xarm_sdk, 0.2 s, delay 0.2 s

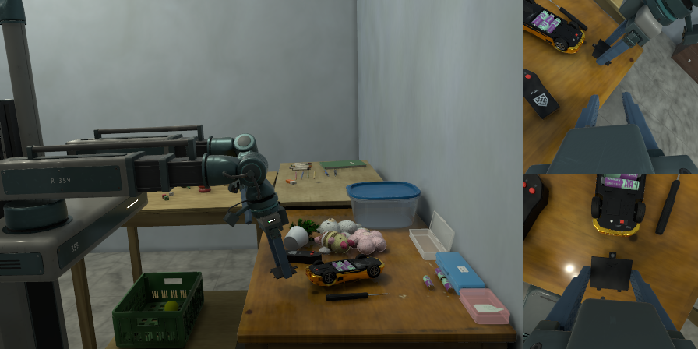R 613 -162 807, 22 5 -97, 31 -95 2, 58. L 542 -31 876, 14 -72 -68, -68 -57 46, 34. Camera 672 -1139 1227, -9 97 -20, 99 8 -6
right.set_servo_cartesian([613.2, -161.9, 806.9, 178.7, -13.1, 18.5])
right.set_gripper_position(616)
left.set_servo_cartesian([541.7, -31.2, 876.0, 146.0, -34.5, -29.0])
left.set_gripper_position(361)

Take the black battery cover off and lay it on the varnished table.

right.set_servo_cartesian([611.4, -164.0, 801.2, 180.1, -3.2, 18.5])
right.set_gripper_position(512)
left.set_servo_cartesian([541.8, -31.0, 875.9, 146.0, -34.5, -28.9])
